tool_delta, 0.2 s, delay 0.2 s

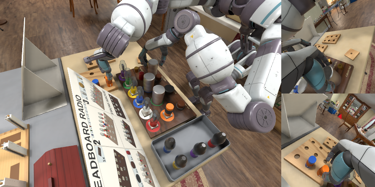R -163 457 496, 0 100 1, -53 0 85, 41, tips 21 27 153, 29 89 155, 6 89 155. L 72 456 584, 0 100 0, 99 0 -15, 60, tips 21 -17 153, 30 -98 154, 5 -97 155. Camera 562, 1 78 63, 100 -1 0

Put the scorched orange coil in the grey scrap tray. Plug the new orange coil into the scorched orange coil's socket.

R501500500500500500499t501501500i501500500m500500500 L453515457500500511504t500502500i499498500m501498500
